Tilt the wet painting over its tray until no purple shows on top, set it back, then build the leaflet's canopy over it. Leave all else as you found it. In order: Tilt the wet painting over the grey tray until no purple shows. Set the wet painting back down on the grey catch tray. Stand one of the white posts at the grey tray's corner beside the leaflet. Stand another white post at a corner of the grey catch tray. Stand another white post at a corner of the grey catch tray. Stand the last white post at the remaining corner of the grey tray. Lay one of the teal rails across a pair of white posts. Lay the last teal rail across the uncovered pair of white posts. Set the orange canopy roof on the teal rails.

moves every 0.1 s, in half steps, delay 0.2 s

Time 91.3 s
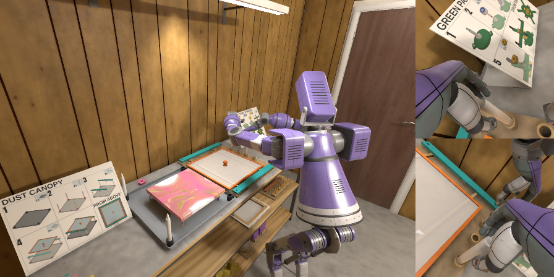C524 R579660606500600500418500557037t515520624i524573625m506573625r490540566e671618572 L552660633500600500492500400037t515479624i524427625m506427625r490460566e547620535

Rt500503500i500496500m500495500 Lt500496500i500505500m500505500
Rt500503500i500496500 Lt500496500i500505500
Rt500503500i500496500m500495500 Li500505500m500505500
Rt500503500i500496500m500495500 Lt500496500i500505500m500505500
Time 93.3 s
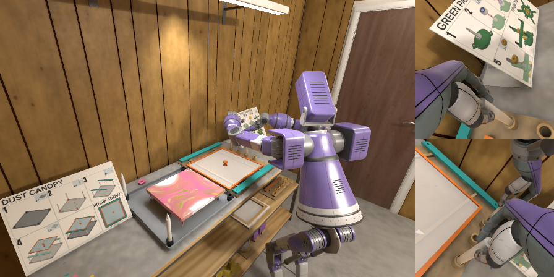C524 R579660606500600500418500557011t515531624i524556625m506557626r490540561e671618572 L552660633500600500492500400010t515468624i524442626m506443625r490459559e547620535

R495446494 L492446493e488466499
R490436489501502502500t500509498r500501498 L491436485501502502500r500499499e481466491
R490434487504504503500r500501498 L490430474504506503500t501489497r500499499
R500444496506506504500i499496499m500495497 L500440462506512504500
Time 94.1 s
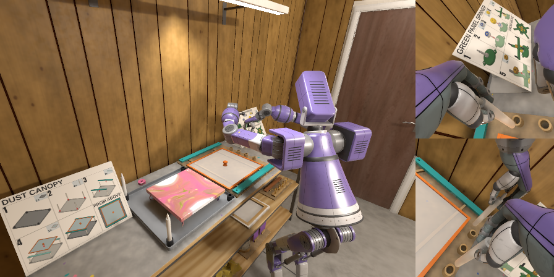C524 R580641606496600507421492561010t515531624i523556625m506557625r490542556e672609573 L553640624496600507480506402010t515467624i524442626m506443625r490457556e538614529

R555494542518518516500 L555482448520540510500
R555492541518518514500 L553482448520538510500
R556492544518518514500 L554480446520538510500e473504462
R555492542518518514500 L554482446520538510500
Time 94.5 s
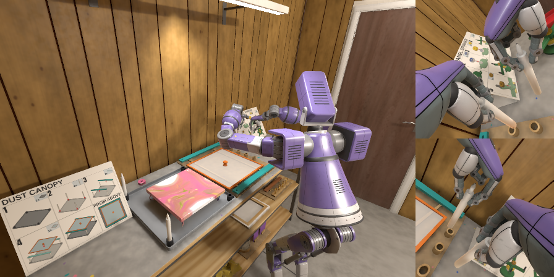C524 R592638617485596522433474569010t515531624i523556625m506557625r490543556e689612574 L565634612492596526451519415009t515467624i524442626m506443625r490457556e528619517

R554494543518518516500 L553482448520538510500
R555494542518518516500 L553482448519540511500
R553494541518516514500 L551480449519538511500
R546494536515516513500 L546484456518534509500
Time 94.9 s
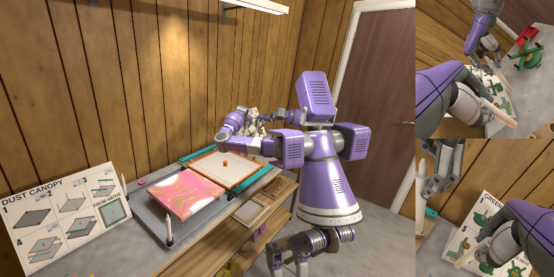C524 R602637625479591535444460573010t515531624i523556625m506557625r490543556e697615572 L575631603492591541430524432009t515467624i525442626m506443625r490457556e524619511

R538496529512514512500e527512492 L537488465514526507500
R525496519510508506500 L523492478509518505500
L508496489
hold
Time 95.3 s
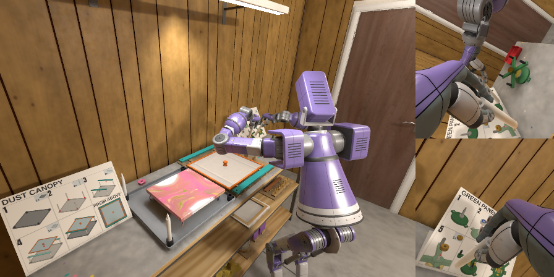C524 R611635633476585547456447573010t515531624i523556625m506557625r490543556e705619570 L584627595497585553415526453009t515467624i525442626m506443625r490457556e522620507

L500500500
hold
hold
B500501501
R500500500 B498503511
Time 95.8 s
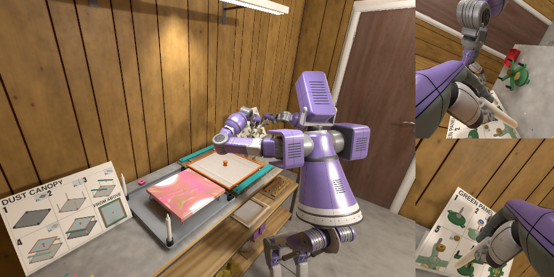C524 R612635634476585547456447573010t515531624i523556625m506557625r490543556e705619570 L585627594497585553415526454009t515467624i525442626m506443625r490457556e522620507

R500500500 B496508528
L496500497502500499500 B493512546
B491516556
B491516559
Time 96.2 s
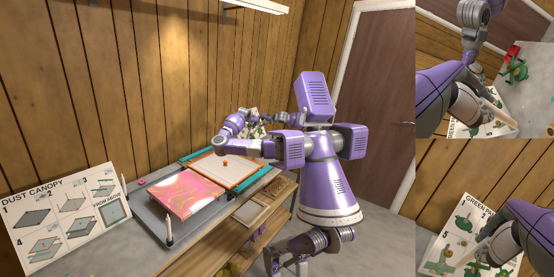C524 R602635631473585546453447570010t515531624i523556625m506557625r490543556e701619571 L577627590494585552417525450009t515467624i525442626m506443625r490457556e519620502

B492514552
B494511540
B497506521
B499503512
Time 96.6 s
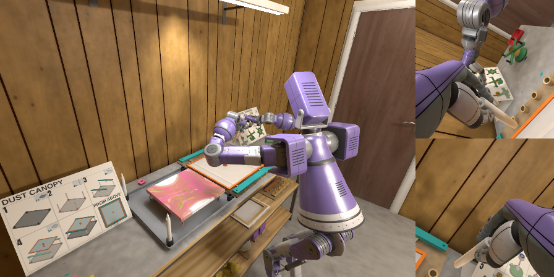C524 R570635616466585541442447562010t515531624i523556625m506557625r490543556e678619574 L552627572486585551427526437009t515467624i525442626m506443625r490457556e510620476

B498506522
Lt502488497i497509497 B497512540
R495498494500500500500 B495517555
B495519559
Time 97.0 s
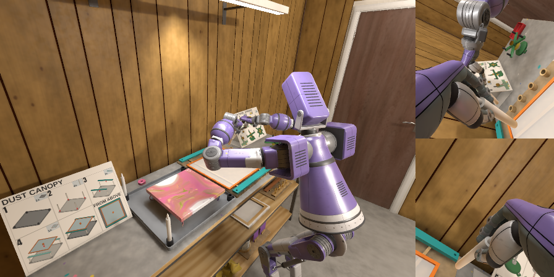C524 R557635609463585538437447557010t515531624i523556625m506557625r490543556e664619575 L542627564482585550432526432010t515467624i524442626m506443625r490457556e507620461

B495517553
B496513541
B498507523
B500504513
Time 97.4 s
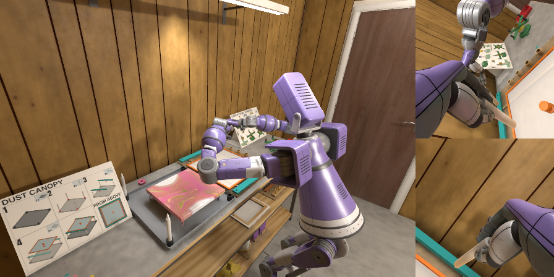C524 R530635590458585532430447547010t515531624i523556625m506557625r490543556e645619573 L523627543475585547442526423010t515467624i523442626m506443625r490457556e504620440

B500506520
Rt499510498i499495498m500493497 B500511537
B499516553
B499519560
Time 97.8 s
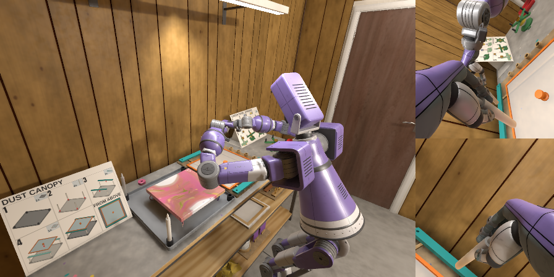C524 R521635583456585530427447543010t515531624i523556625m506557625r490543556e636619572 L516627536472585545447526419010t515467624i523442626m506443625r490457556e503620430

B499519556
B499515544
B499509527
B500504513
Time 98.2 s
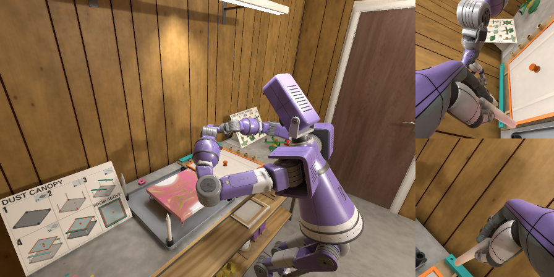C524 R495635557452585522421447530010t515531625i523555625m506557625r490543556e611619567 L498627510465585540461526412010t515467624i523442626m506443625r490457556e503620405

Rt500511497i500497499 B501504517
B503509534
L496500497 B503515551
B503519558
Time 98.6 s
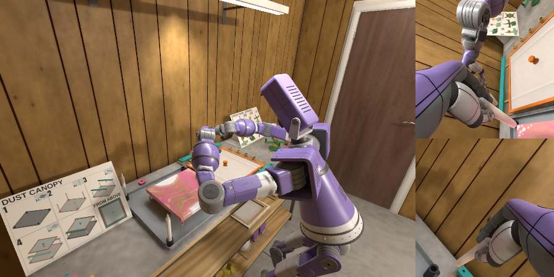C524 R486635546450585518419447524010t515531625i524555625m507557625r490543556e597619562 L493627499462585537468526409010t515467624i523442626m506443625r490457556e505620391

B503519558
B503515548
B502510532
B501504513
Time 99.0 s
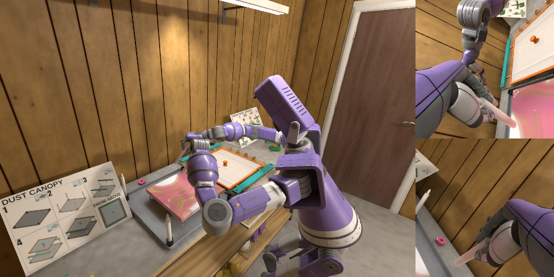C524 R467635519448585511416447512010t515531625i524555625m507557625r490543556e578619554 L481627474457585532482526405010t515467624i523442626m506443625r490457556e509620373

hold
Lt501488497m501503499
hold
Rt501511497
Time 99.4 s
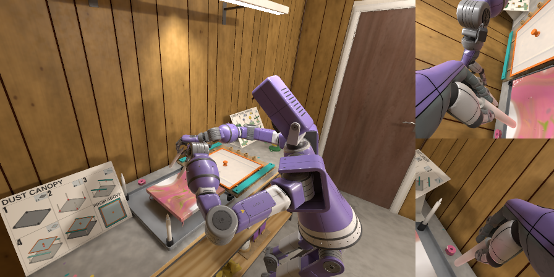C524 R463635513448585509416447509010t515531625i524555625m507557625r490543556e570619550 L479627467456585530486526405010t515467624i523442626m506443625r490457556e511620364

hold
hold
hold
R499500516497504495500 L520504506496506495500
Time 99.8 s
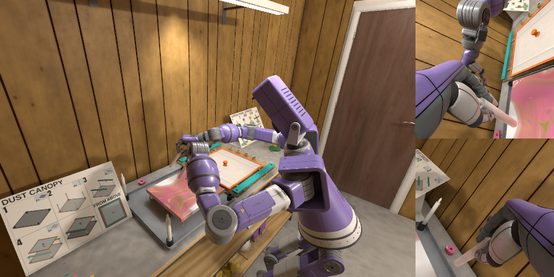C524 R463635513448585509416447509010t515531624i524556625m507557625r490543556e570619550 L479627468456585530486526405010t515467625i523442626m507443625r490457556e511620365

R497500532495510489500 L543508511489514492500
R494500549493514481500 L565512516483522488500
R494502558492516477500 L580514520480526485500
R494502562491518476500 L585516522479526483500
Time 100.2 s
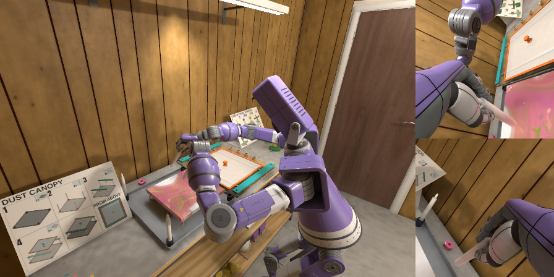C524 R463635517453588509413452514010t515531624i524556625m507557625r490543556e570618550 L485628469461588528480522404010t515467625i523442626m507443625r490457556e510620366

R493504570490520474500 L591516524479528483500
R493504570490520474500 L591516524479530483500
R493502570490520474500 L593518525478530482500
R492502568491520476500e475470479 L591516524478528482500
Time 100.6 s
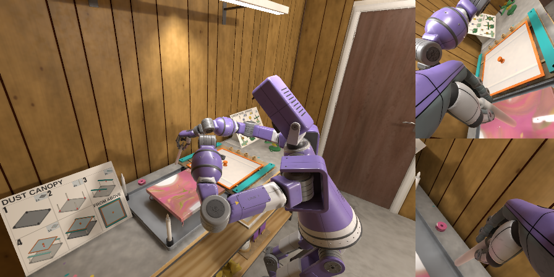C524 R462637533473596507409473530010t515531624i524556625m507557625r490543556e567613548 L506633474479596519461510409010t515467625i523442626m507443625r490457556e506619377

R492504568491518476500 L591518524478528482500
R493510565492518477500 L584524523479528483500e490498564
R495520555492516479500 L574530521482524486500
R496530539495512485500 L553540515486518489500
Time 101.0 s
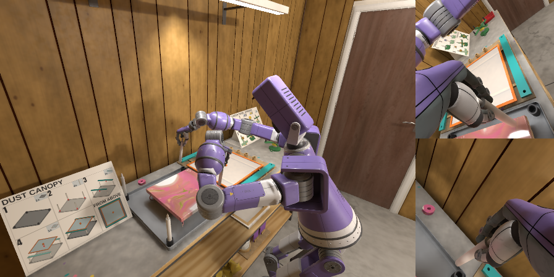C524 R461638545490599503410489542010t515531624i524556625m507557625r490543556e562608544 L523636478492599508446503416010t515467625i523442626m507443625r490457556e504619387

R499540525498508490500 L533546509492510493500
R500544513t502511497m499493496 L515546504
R500540504 L507540501
R498524501 L500524500
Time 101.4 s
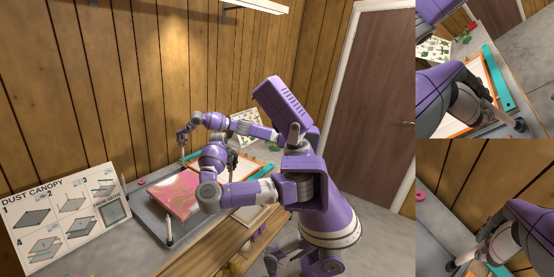C524 R461646552500600499413501549010t515531624i524556625m506557625r490543556e557609538 L534646481500600500436500423010t515467625i523442626m507443625r490457556e504623396

hold
R500500500
hold
L500500500
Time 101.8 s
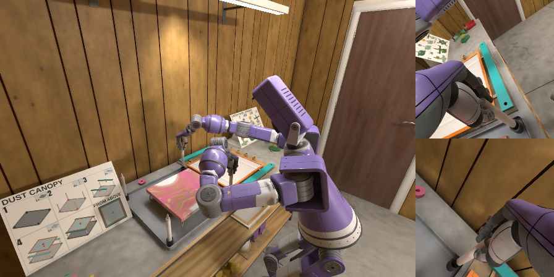C524 R461649552500600500413500549010t516531625i524556625m506556625r490543556e557610538 L534649481500600500437500423010t515467625i523442626m507443625r490457556e504625396

R498502501497500499500 L500502500
R498506501496500500500t499511497 L500506500
R496510502493500499500 L498510501
R496514502493500499500 L499512503
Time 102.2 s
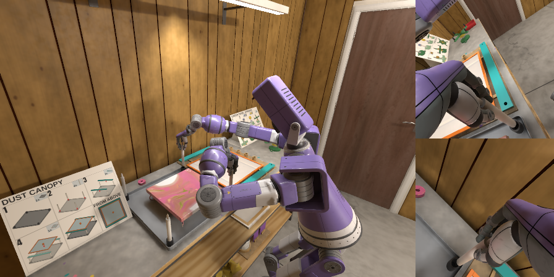C524 R461650553500600498413501549010t516531625i524556625m506556625r490543556e557611538 L534650481500600500437500423010t515467625i523442626m507443625r490457556e504625395

R498518501 L500518500
R498522501 L500520500
R500522500 L500520500
R499518498 L500516500
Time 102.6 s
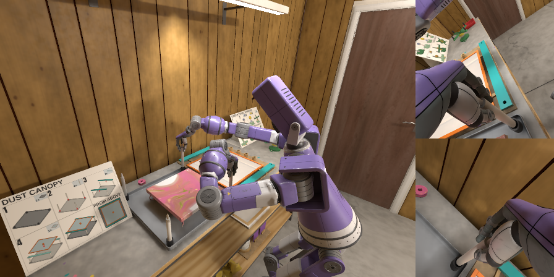C524 R460653553501600495413503549010t516531624i524556625m506557625r490543556e556611537 L534653481500600500437500423010t515467625i523442626m507443625r490457556e504626395

L500510500
R500502500
hold
hold
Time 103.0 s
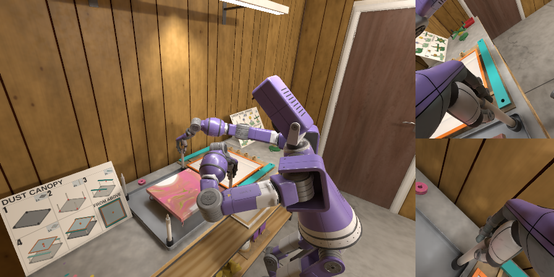C524 R460656553501600495413503549010t516531624i524556625m506557625r490543556e556613537 L534655481500600500437500423010t515467625i523442626m507443625r490457556e505628395

R500506500 L500506500
R500514500 L500514500
R500522500499500498500 L500522500
R500524500 L500524500
R500522500t499511497m500494498 L500522500
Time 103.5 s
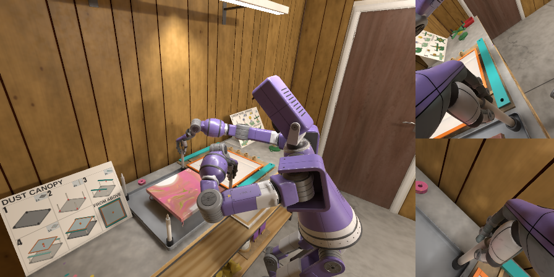C524 R460658553501600495413503549010t516531624i524556625m506557625r490543556e556614537 L534657481500600500437500423010t515467625i523442626m507443625r490457556e505629394

R501518502 L500518500
L500510500
R500504500
hold
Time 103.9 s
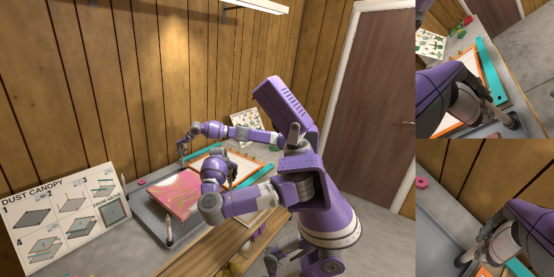C524 R460661553501600495413504549010t515531624i524556625m506557625r490543556e556616536 L534661481500600500437500423010t515467625i523442626m507443625r490457556e506632394

Lt502488496i499508497m499504499
Rt499508498i499497499m500495498 Lt501491497i499506498m499503499
Rt500503499i500499499m500498499 Lt500497499i500502499m500501499
Rt500499500i500501500m500501500 Lt500501500i500499500m501499500
Rt500499500i500502500m500502500 Lt500501500i500498500m501498500
Rt500498500i500502500m500502500 Lt500502500i499498500m500497500
Rt500498500i500503500m500503500 Lt500502500i499498500m500497500
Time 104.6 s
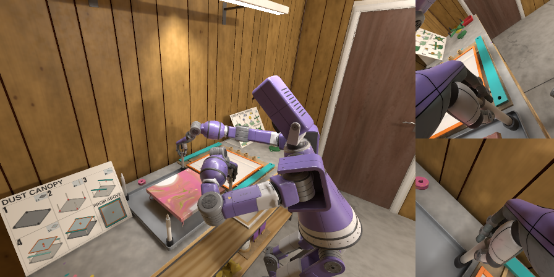C524 R460662553501600495413504549011t515530625i524556625m506557625r490543556e555616536 L534661481500600500437500423011t515468624i524441626m506443625r490457556e506632394

Rt500495500i500507500m500507500r500499502 Lt500505500i499493500m500493500r500501502
Rt500491499i500513500m500512500r500499505 Lt500509500i500489500m500489500r500501505
Rt500492499i500513500m500512500r500499505 Lt500509500i501489500m500488500r500503506
Rt500496500r500499505 Lt501506500r500502506
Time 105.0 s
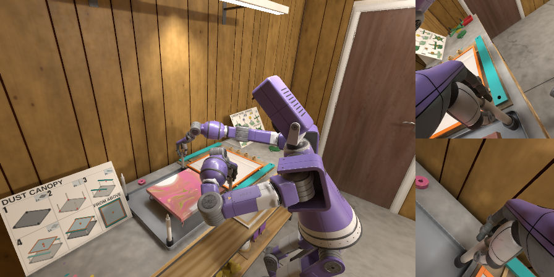C524 R460662553501600495413504549018t515527625i524560625m506561625r490543556e556616536 L534662481500600500437500423018t514471625i523438626m507439625r490457556e506632394

Rr500499505 Lr500501505
Rr500499505 Lr500500504
R500498500 L500498500
R500486500 L500486500
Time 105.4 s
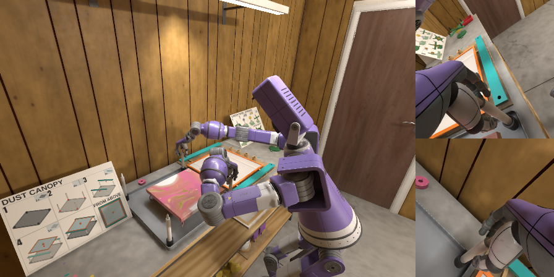C524 R460662553501600495413504549037t515520624i524573625m506573625r490541563e556616536 L534662481500600500437500423038t515480625i524427626m507427625r490460564e506632394

R500468500 L500468500r500500501e494476505
R500444500 L500444500
R502426504 L497428499
R509426518 L488424493503496501500
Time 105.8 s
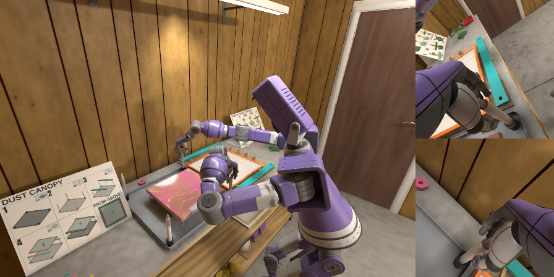C524 R460659553501600495413504549037t515521624i524573625m506573625r490541566e555615536 L534659481500600500437500423038t515480625i524427626m507427625r490460566e505630394

R518438538e510460513 L473430486507490506500
R528460560 L453444480513482509500
R535482574499502503500 L439460474517476512500
R538502577500504504500 L426470469520470515500
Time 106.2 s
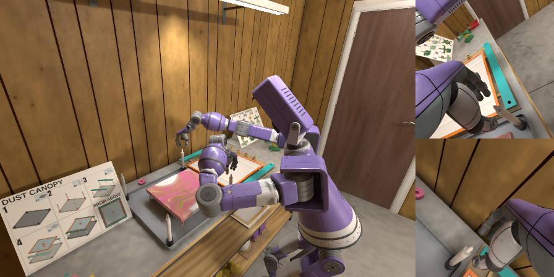C524 R462644557501600495413504549037t515521624i524573625m506573625r490541566e556607537 L531643480498600503439501421038t515480625i524427626m507427625r490460566e504622393

R533514566501506506500 L420476467523468516500
R530526559500510509500 L414480463524466518500
R526530550501512511500 L413482461525466519500e526498419
R527534547501514511500 L411484462525464519500e530498424
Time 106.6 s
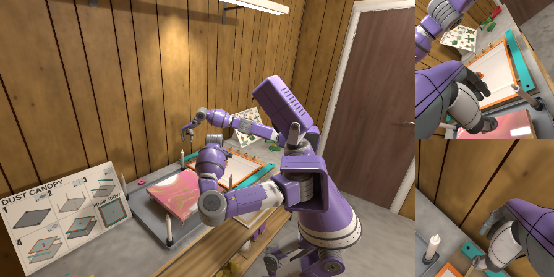C524 R469644572498600495414501552037t515521624i524573625m506573625r490541566e562607544 L516636474486598515456508410038t515480625i524427626m507427625r490460566e506620379

R527534547501514511500 L411484462525464519500
R525532548499512512500 L412486464526464519500
R527536547499512512500 L410488463526464519500
R526534545501514511500 L410486465525464519500
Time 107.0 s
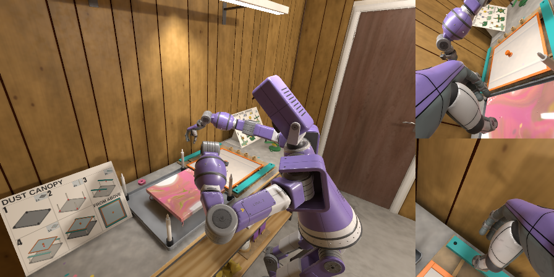C524 R474650582490599495420495560037t515521624i524573625m506573625r490541566e571613551 L496632466467591526478520404038t515480625i524427626m507427625r490460566e512620363

R523532544501512511500 L416486467524466518500
R520528537500510509500 L429488472520472515500
R516522530501508506500 L443490478515478513500
R508512516500504504500 L470494488508488507500
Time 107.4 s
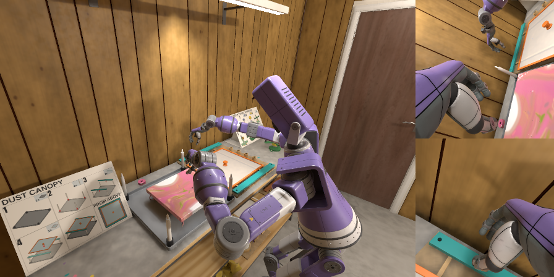C524 R479657592482598496426489567037t515521624i524573625m506573625r490541566e578618555 L477629459449580531499536407038t515480625i524427626m507427625r490460566e518622354

R503506505501502502500 L489498496504494503500
hold
hold
L500502500
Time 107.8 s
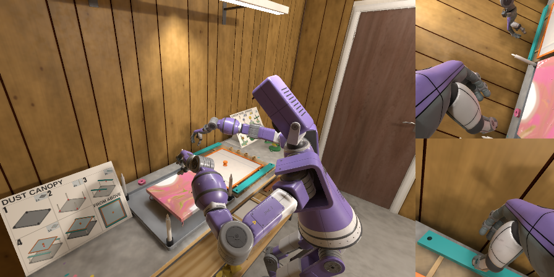C524 R481660596478598497429486569037t515521624i524573625m506573625r490541566e580620556 L469627456441574531507543410038t515480625i524427626m507427625r490460566e520623352

hold
R503498501
R507498506 B500500502
R512500512500502500500 B500500505
R518502516500504500500 B500500508
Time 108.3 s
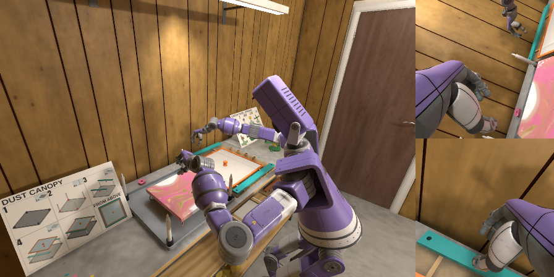C524 R481660596478598498429486569037t515521624i524573625m506573625r490541566e581620556 L469627455441574531507543410038t515480625i524427626m507427625r490460566e520624352

R524500518500504500500 B501500511
R530500521500506500500e527496514 B501500513
R537500527500506500500e534494517 L500500500 B501500515
R541500531500506500500e536496516 B501500517
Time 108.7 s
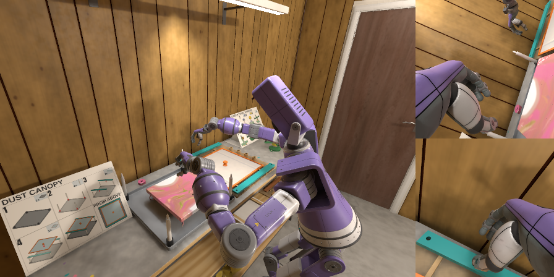C524 R481660596478598498429486569037t515521624i524573625m506573625r490541566e581620557 L469627452440574529509543410038t515480625i524427626m507427625r490460566e522624350

R547500533498508501500e539498517 B501500519
R547502533500508500500 B501500520
R551502538500508500500 B501500522
R555498541500510500500 B501500523
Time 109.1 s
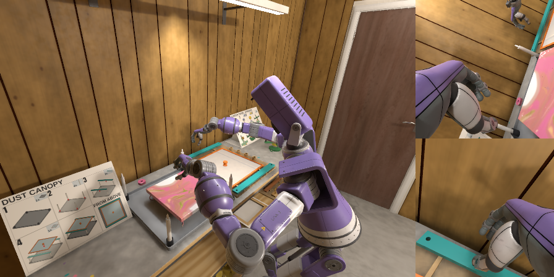C524 R482660597478598498430486570037t515521624i524573625m506573625r490541566e582619560 L468627444438574526515543411038t515480625i524427626m507427625r490460566e527624344

R557498542500510500500 B501500524
R556500540500510500500 B501500524
R555500541499510498500 B501500524
R557500542499510498500 B501501524
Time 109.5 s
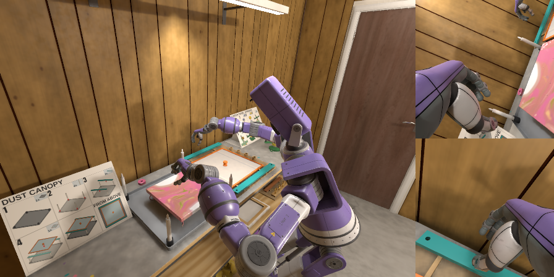C524 R482660597478597498430485570037t515521624i524573625m506573625r490541566e583619562 L467627434437574521521543412038t515480625i524427626m507427625r490460566e533624339

R554500539500508500500 B501501523
R553500537500508500500 B501500522
R547500535500508500500 B501500521
R547502538500508500500 B501500520
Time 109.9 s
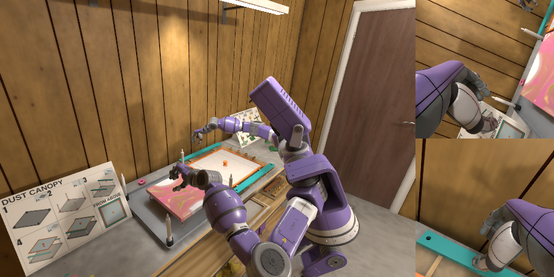C524 R481660596478598498429486569037t515521624i524573625m506573625r490541566e583618562 L467627425436574517526543414038t515480625i524427626m507427625r490460566e538624335

R541500531500508500500 B501500518
R540500528 B501500516
R533500524500504500500 B501500514
R527500520500504500500 B501500511
